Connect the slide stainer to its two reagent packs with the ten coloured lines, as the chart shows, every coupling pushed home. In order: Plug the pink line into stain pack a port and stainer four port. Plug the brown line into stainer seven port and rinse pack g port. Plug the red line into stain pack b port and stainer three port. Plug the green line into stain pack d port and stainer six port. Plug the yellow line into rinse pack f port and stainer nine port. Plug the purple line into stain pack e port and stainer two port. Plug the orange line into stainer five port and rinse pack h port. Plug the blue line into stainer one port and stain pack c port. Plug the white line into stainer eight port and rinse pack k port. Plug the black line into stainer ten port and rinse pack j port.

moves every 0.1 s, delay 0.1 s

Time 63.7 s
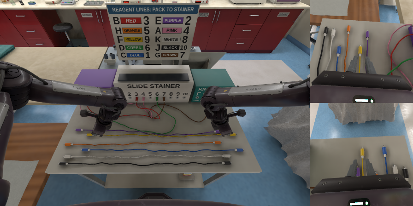C551 R594654325557582502504500400024e597547290 L422654326442582502503500600024e414549298 E500550

L499500497500499500500
R499499499
hold
hold
R500499499
R499499499 L499500500
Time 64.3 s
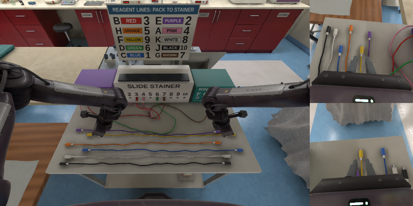C551 R596654324557582501502500400024e598548290 L422654325442582501501500600024e415549299 E500550

hold
L499500499
R499499499
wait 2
R506501499 L494501498e501497500
R512503499 L487504499e498497499
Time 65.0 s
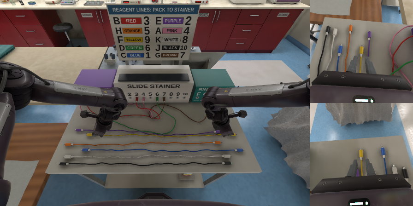C551 R595654324557582501502500400024e598548290 L422654325442582501501500600024e415549299 E500550

R516506499 L483506499
R517509500500501500500 L481509499
R513511500 L485511499
R507512499 L491512499
R503509499 L496509499
